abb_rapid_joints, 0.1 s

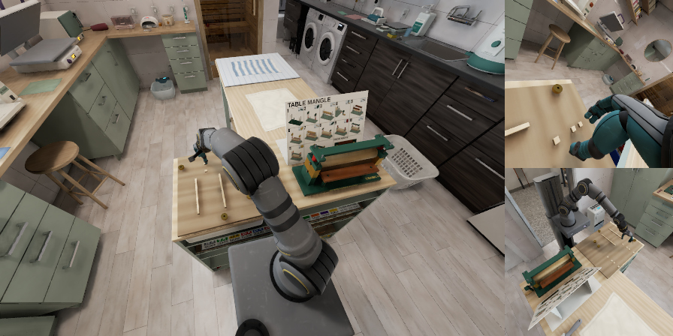R joints -36 37 -15 88 24 21 -19, 566 242 98, -1 -1 -100, 91 42 -1, 44, tips 13 11 105, 17 67 105, 4 68 105. Torso joints 579. Base. Head -13 52. Camera 13 143 684, 60 -14 -79, -23 -97 0
MoveAbsJ [-35.5,36.8,-15.4,88.2,24.4,20.8,-19.1], vmax, fine, tool0;
g_MoveTo 44.5;
Set_thumb [12.5,10.6,104.7];
Set_index [17.4,67.5,105.5];
Set_middle [3.9,67.9,104.9];
Set_torso [579.1];
Set_base [0.0,0.0,0.0];
Set_head [-13.1,51.9];

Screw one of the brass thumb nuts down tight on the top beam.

MoveAbsJ [-40.1,49.6,-16.6,71.9,23.3,23.6,-12.8], vmax, fine, tool0;
g_MoveTo 44.6;
Set_thumb [12.5,10.1,104.7];
Set_index [17.4,67.4,105.5];
Set_head [-13.2,51.9];
